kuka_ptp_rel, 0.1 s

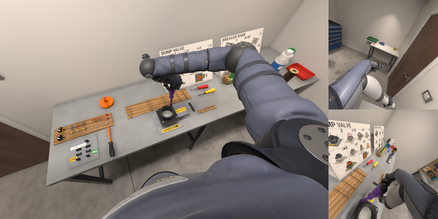R joints 80 33 -97 98 59 -116 152, 519 -240 1118, 4 -9 -100, 3 -100 9, 19, tips 11 30 123, 24 66 125, 6 63 124, -11 43 56, -22 42 51. L joints -2 139 22 138 -97 103 14, 398 404 1463, 74 40 -54, 48 -88 0, 96, tips 15 12 123, 21 -106 124, 4 -106 125, -13 -107 122, -28 -104 102. Torso joints 917. Base. Head -22 57. Camera 114 -27 1615, 50 -21 -84, -38 -92 0

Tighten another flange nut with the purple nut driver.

R: PTP_REL {A1 1.56, A2 0.47, A3 -1.99, A4 1.31, A5 0.26, A6 1.51, A7 -0.81}
R: GRIP(4.2)
L: PTP_REL {A1 -0.05, A2 0.04, A3 0.04, A4 0.15, A5 0.04, A6 0.02, A7 0.21}
SET_torso({t1 0.8})
